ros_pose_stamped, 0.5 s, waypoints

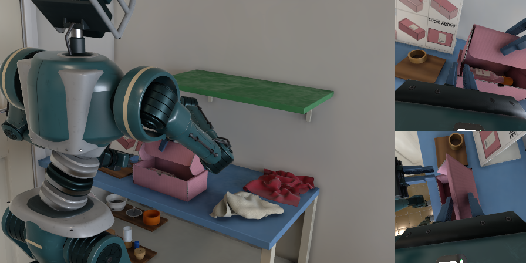R 498 55 159, 11 51 -86, 99 -3 11, 36. L 429 155 110, 96 0 -28, 0 -100 0, 14. Base. Camera -759 -839 726, 81 49 -31, 53 -85 5
right_pose: {position: {x: 0.4981, y: 0.0554, z: 0.1591}, orientation: {x: -0.683, y: -0.680, z: -0.225, w: 0.146}}
right_gripper: {position: 0.0360}
left_pose: {position: {x: 0.4287, y: 0.1546, z: 0.1100}, orientation: {x: -0.801, y: 0.000, z: -0.598, w: 0.001}}
left_gripper: {position: 0.0143}
base: {forward: 0.0000, left: 0.0000, turn_left: 0.000}

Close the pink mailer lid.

right_pose: {position: {x: 0.4982, y: 0.0550, z: 0.1555}, orientation: {x: -0.682, y: -0.682, z: -0.223, w: 0.144}}
right_gripper: {position: 0.0405}
left_pose: {position: {x: 0.4145, y: 0.1679, z: 0.1158}, orientation: {x: -0.801, y: 0.000, z: -0.599, w: 0.001}}
